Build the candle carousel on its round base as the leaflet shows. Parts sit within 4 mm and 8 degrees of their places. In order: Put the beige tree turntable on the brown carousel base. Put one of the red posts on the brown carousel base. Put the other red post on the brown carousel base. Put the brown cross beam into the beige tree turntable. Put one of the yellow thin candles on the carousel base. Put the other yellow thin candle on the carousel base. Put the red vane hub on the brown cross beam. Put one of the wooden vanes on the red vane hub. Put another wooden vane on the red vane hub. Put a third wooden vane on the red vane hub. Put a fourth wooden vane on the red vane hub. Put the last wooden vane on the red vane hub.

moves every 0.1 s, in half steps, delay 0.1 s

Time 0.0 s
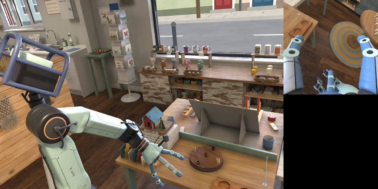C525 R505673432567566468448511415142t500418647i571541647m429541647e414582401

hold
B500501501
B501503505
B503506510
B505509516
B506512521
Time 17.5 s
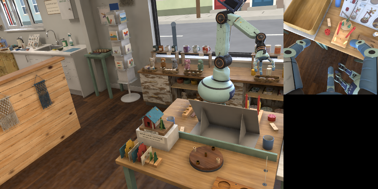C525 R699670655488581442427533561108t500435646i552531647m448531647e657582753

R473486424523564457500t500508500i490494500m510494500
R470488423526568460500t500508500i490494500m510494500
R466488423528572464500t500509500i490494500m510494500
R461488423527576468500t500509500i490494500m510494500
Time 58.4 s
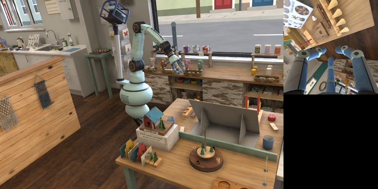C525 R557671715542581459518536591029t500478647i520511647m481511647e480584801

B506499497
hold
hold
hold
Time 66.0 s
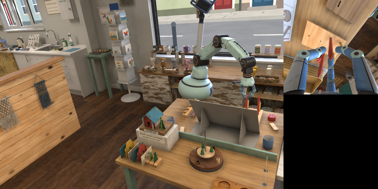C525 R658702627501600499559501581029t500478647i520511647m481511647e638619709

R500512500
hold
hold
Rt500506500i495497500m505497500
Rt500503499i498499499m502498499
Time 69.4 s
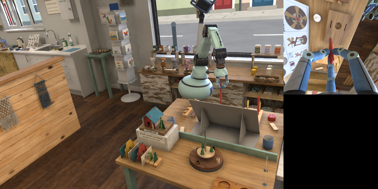C525 R614684642501600498580501560008t500489645i511506645m490506645e621599726

R391494540501528502500
R393492539501530502500m517488488
R391494540501530502500
R391496540503530501500
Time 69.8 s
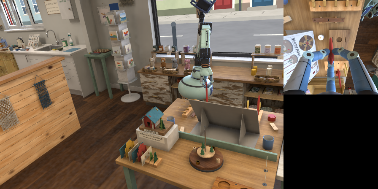C525 R590682651500600498591501541008t500489645i511506645m490506645e613595731

R392496537502530499500
R390496538500530500500
R391498540501530502500
R392498542501528502500
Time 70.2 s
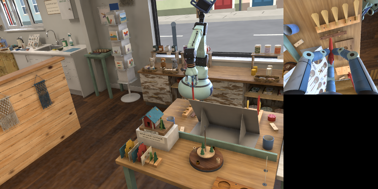C525 R566682659501600498598500519008t500489645i511506645m490506645e604594734

R391498540501528502500
R390498538501528502500
R391500540501528502500
R391498540501526502500
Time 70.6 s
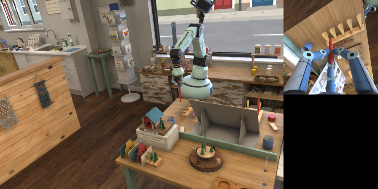C525 R541681668500600499600500497008t500489645i511506645m490506645e594596735

R393498539501524502500i481491487
R391500540501524502500
R391500540501522502500
R393500539498520501500
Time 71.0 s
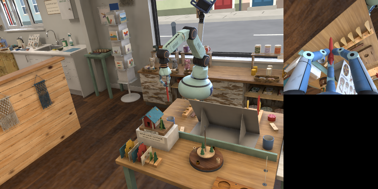C525 R517681677500600499598500479008t500489645i511506645m490506645e581600735

R398502537498518501500
R409500532501514502500
R424500527501510502500i480490487m518488487
R447502519501508502500
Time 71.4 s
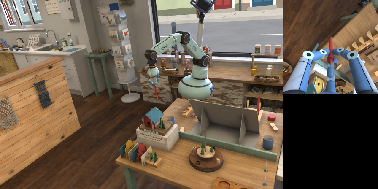C525 R496681684500600499594500467008t500489645i511506645m490506645e567607735

R466500513
R485500505
R496500502
hold
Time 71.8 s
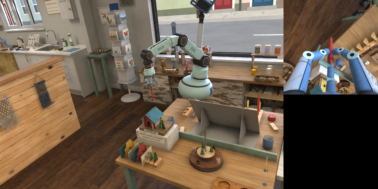C525 R489681687499600499593501464008t500489645i511506645m490506645e561611736

hold
hold
B495503501
B485507504
B474513508
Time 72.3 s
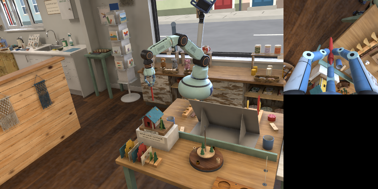C525 R490681687499600499594501465008t500489645i511506645m490506645e561611736

B463518511
B455523514
B449525516
B445527517
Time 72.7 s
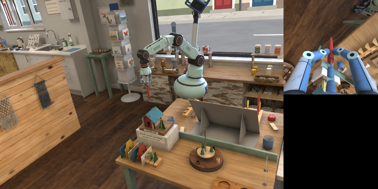C525 R481681695499600499595501468008t500489645i511506645m490506645e551611746

B442529518
B443529518
B445527517
B449525516
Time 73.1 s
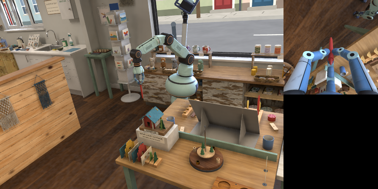C525 R465681707499600499596501473008t500489645i511506645m490506645e533611762

B454522515
B462519512
B472514508
B483509505
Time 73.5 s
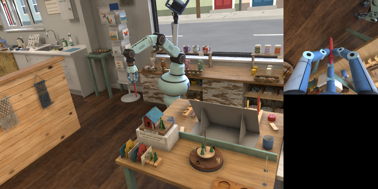C525 R454681716499600499597501477008t500489645i511506645m490506645e518611775

hold
B498500502
B496498503
B491496505
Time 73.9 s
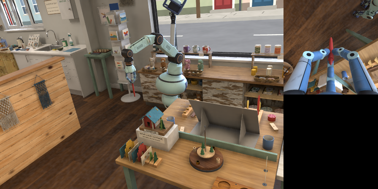C525 R450681718499600499598501478008t500489645i511506645m490506645e514611777

B487495507
B483494510
B479493512
B476492514
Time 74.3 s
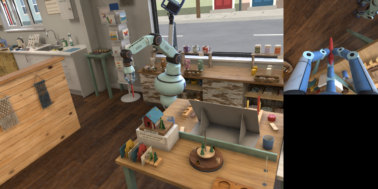C525 R447681716499600499598501480008t500489645i511506645m490506645e510611775

B472491516
B469489517
B466488519
B464487521
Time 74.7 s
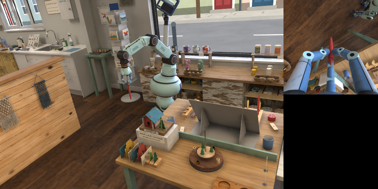C525 R441681709499600499599501484008t500489645i511506645m490506645e500611771

B460485524
B457484525
B454483527
B452482528
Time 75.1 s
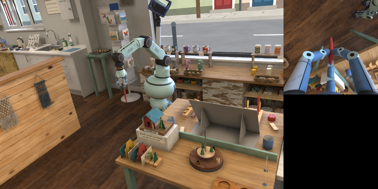C525 R432681698499600499600501491008t500489645i511506645m490506645e486611763

B449480530
B446479532
B444479533
B442478533
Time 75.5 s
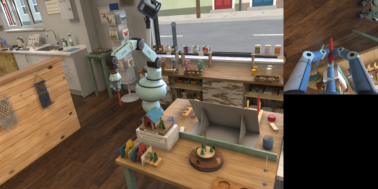C525 R420681680499600499600501501008t500489645i511506645m490506645e469611752

B439477535
B438477536
B437476537
B435475538
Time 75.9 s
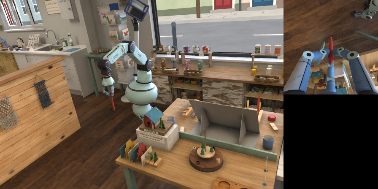C525 R408681660499600499599501512008t500489645i511506645m490506645e450611737

B434474539
B433474540
B431473541
B430473541
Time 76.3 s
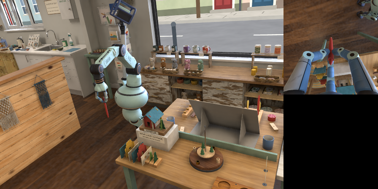C525 R399681637499600499597501523008t500489645i511506645m490506645e431611718

B430473540
B429473541
B429472542
B429472542
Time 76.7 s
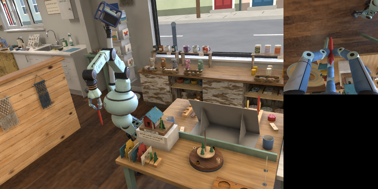C525 R392681614500600499594501534008t500489645i511506645m490506645e413611695

B430473541
B431474540
B431473540
Rt500515492i481490488 B431473540
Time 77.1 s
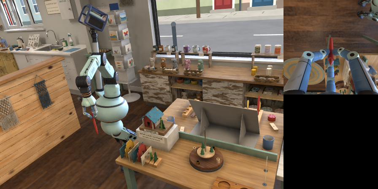C525 R388681584500600499588501547008t500489645i511506645m490506645e399611671

B432474540
B434475539
B435475538
B437475537
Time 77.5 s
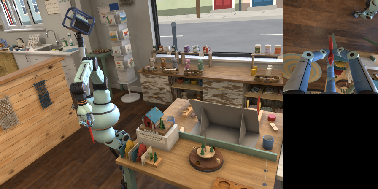C525 R387681561500600499583501556008t500489646i511506645m490506645e388611645

B439476536
B440477536
B441478534
B444479532
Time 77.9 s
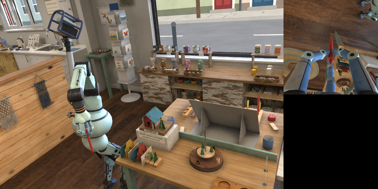C525 R390681537500600499576501565008t500489646i511506645m490506645e380611621

B447480531
B449481530
B452482528
B455483526
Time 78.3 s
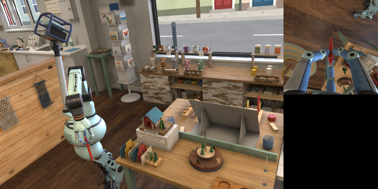C525 R393681516500600499569501572008t500489646i511506645m490506645e376611599

B457484525
B461486523
B463487522
B467488520
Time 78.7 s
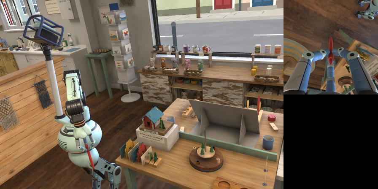C525 R399681498500600499563501578008t500489646i511506645m490506645e374611582

B470489517
B473490515
Rt500514492i482490488m518489488 B477491513
B480493512
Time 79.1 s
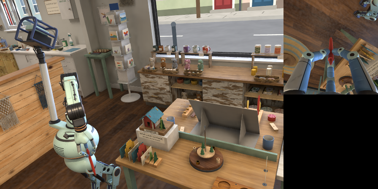C525 R403681487500600499558501581008t500489646i511506645m490506645e374611570

B484495510
B488496507
B492497504
B495498503
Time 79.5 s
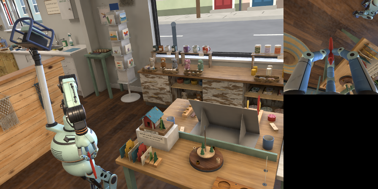C525 R405681482500600499556501583008t500488646i511506645m490506645e374611563

hold
hold
hold
B499500501
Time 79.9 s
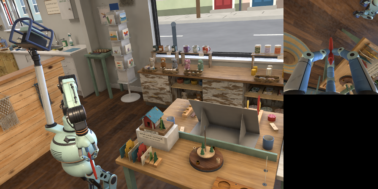C525 R406681481501600499555501583008t500488646i511506645m490506645e374611562

B496499504
B491498510
B485497516
B480495522
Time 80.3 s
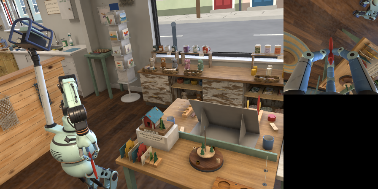C525 R407681480501600499554501584008t500488646i511506645m490506645e374611561

B474494527
B470493533
B465492538
B461490543
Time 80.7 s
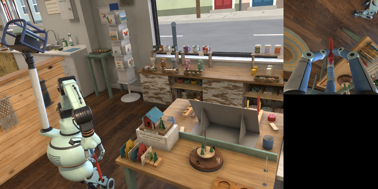C525 R415681475501600499547501588008t500488646i511506645m490506645e376611553

B456489548
B452488553
B449487556
B445485560
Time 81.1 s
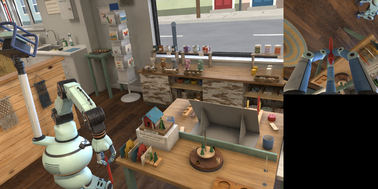C525 R431681468501600499534501594008t500488646i511506645m490506645e381611539

B441484565
B439484567
B436483571
B435482572
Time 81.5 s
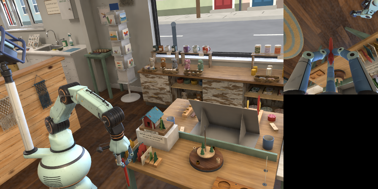C525 R453681462501600499515501599008t500488646i511506645m490506645e391611522

B432481575
B431480576
B430480578
B429480578
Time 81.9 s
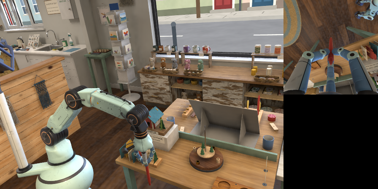C525 R480681461501600499493501600008t500488646i511506645m490506645e405611506

B429480578
B429480579
B429480579
Ri481490488m517488488 B430480578
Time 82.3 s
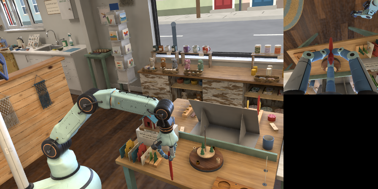C525 R505681465501600499472501596008t500488646i511506645m490506645e425611492

B433481574
B434482573
B436483570
B438484568
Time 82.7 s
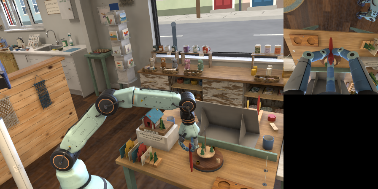C525 R533681478501600500448501586008t500488646i511506645m490505645e446611484

B441484565
B444485562
B448486558
B451488554
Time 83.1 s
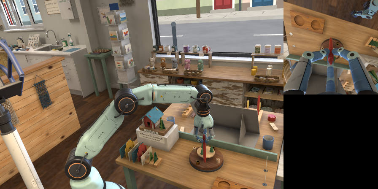C525 R553681492501600500432501574008t500488646i511506645m490505645e466611481

B456489548
B459490545
B464491540
B468493534
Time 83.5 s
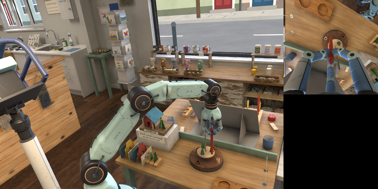C525 R564681504501600500423501564008t500488646i511506645m490505645e481611481

B473494529
B479495523
B484496518
B489498512
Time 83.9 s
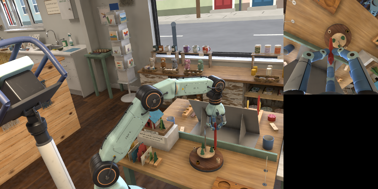C525 R571681514501600501416501555008t500488646i511506645m490505645e490611482

B495499506
hold
hold
hold
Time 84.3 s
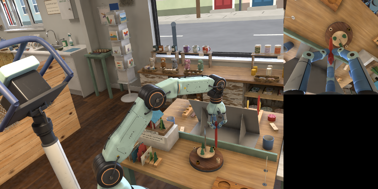C525 R573681517501600501415501553008t500488646i511506645m490505645e492611483

hold
hold
R501504493
R500512485500502500500
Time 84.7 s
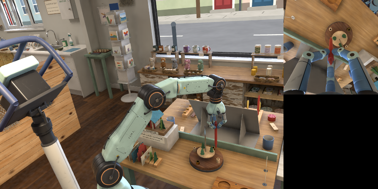C525 R572681517501600501415501553008t500488646i511506645m490505645e492611483

R500520471500506500500
R502528464497506499500
R501532467497506499500
R500532476
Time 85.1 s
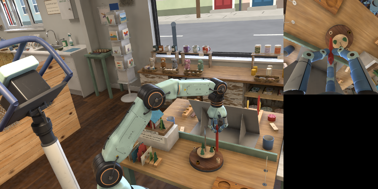C525 R573685511502600500417501556008t500488646i511506645m490505645e492609481

R501526487500502500500
R501520497
hold
R498504501
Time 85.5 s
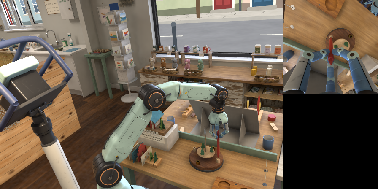C525 R573691508502600500418502557008t500488646i511506645m490505645e493610480

hold
R500500500
hold
R500504500
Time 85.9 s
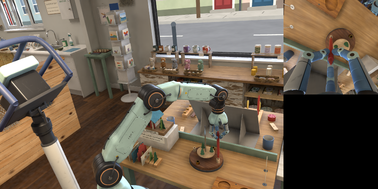C525 R573692508502600499418502557008t500488646i511506645m490505645e493610480

R500508500500502500500
R498510501
R498510501
R500510500
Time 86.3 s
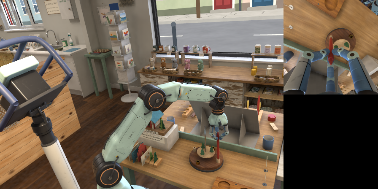C525 R573693508502600499419502558008t500488646i511506645m490505645e493610480

R500510500
R500510500
R500510500
R500510500
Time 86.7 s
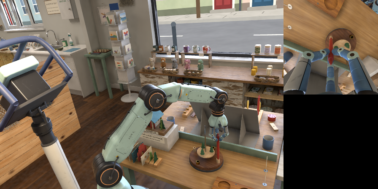C525 R573696508502600499419502558008t500488646i511506645m490505645e493610480

R500510500
R500510500
R500510500
R500510500
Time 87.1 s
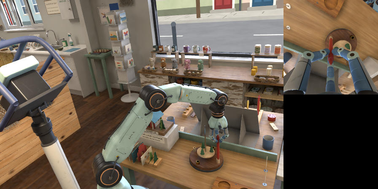C525 R573698508502600499419502558008t500488646i511506645m490505645e494611480

R500510500
R500510500
R500508500
R500504500
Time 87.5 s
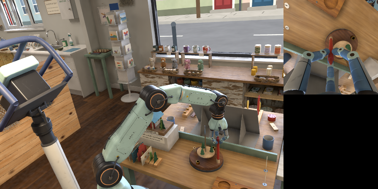C525 R573700508502600499419502558008t500488646i511506645m490505645e494611481

R500504500
hold
hold
R500500500
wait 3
Rt500509495i488494493m511493493
Rt500502499i498499499m502499499
Rt500498500i501501500m499501500
Rt500496500i503502500m497502500
Rt500493500i506503500m494503500
Rt500492500i507504500m493504500
